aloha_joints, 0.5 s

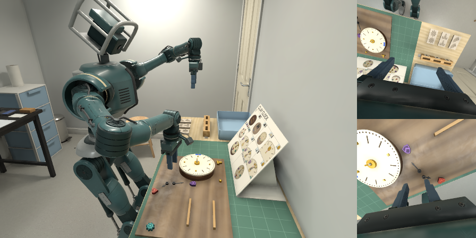R joints 83 52 -99 124 -102 80 87, 361 -182 907, 0 0 -100, -24 -97 0, 41. L joints 116 51 -92 104 -69 103 -124, 419 225 1158, -1 -1 -100, 0 100 -1, 110. Torso joints 422. Base. Camera 490 -903 1420, -13 91 -39, 99 14 -1
[2.020, 0.882, -1.598, 1.815, -1.203, 1.806, -2.166, 1.00, 1.457, 0.900, -1.735, 2.158, -1.777, 1.398, 1.524, 0.37, 0.422, 0.000, 0.000, 0.000]

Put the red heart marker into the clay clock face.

[2.019, 0.881, -1.598, 1.813, -1.204, 1.807, -2.167, 1.00, 1.421, 1.208, -1.871, 2.367, -1.932, 1.307, 1.110, 0.37, 0.422, 0.000, 0.000, 0.000]
